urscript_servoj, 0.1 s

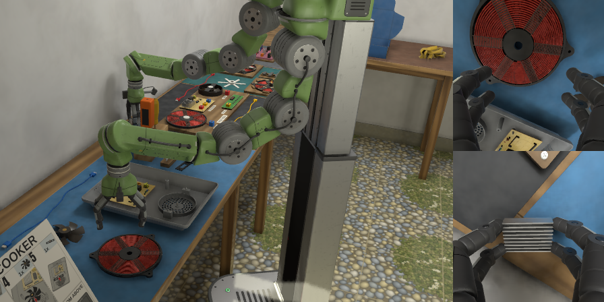R joints 41 27 29 30 148 104 4, 490 -556 33, 0 0 -100, -21 98 -1, 58, tips 18 -38 147, 18 36 147, -18 36 147, -18 -38 146. L joints 6 5 45 55 131 132 -54, 550 250 95, 0 1 -100, 100 0 0, 94, tips 19 55 147, 18 -54 147, -18 -55 147, -18 55 147. Torso joints 769. Base. Camera 519 1435 925, -19 -87 -46, -98 18 6
servoj([0.7202, 0.4795, 0.5066, 0.5189, 2.5765, 1.8069, 0.0704]) # right
rq_move(138) # right
set_thumb([0.018, -0.038, 0.147]) # right
set_index([0.018, 0.036, 0.147]) # right
set_middle([-0.018, 0.036, 0.147]) # right
set_ring([-0.018, -0.038, 0.146]) # right
servoj([0.1069, 0.0813, 0.7852, 0.9593, 2.2912, 2.2953, -0.9495]) # left
rq_move(66) # left
set_thumb([0.019, 0.055, 0.147]) # left
set_index([0.018, -0.054, 0.147]) # left
set_middle([-0.018, -0.055, 0.147]) # left
set_ring([-0.018, 0.055, 0.147]) # left
set_torso([0.769])
set_base([0.000, 0.000, 0.0000])

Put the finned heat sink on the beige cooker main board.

servoj([0.7198, 0.4378, 0.6041, 0.5407, 2.5238, 1.9162, 0.0173]) # right
rq_move(167) # right
set_thumb([0.018, -0.020, 0.143]) # right
set_index([0.018, 0.011, 0.140]) # right
set_middle([-0.018, 0.010, 0.140]) # right
set_ring([-0.018, -0.012, 0.140]) # right
set_middle([-0.018, -0.054, 0.147]) # left
set_base([0.000, 0.000, -0.0001])
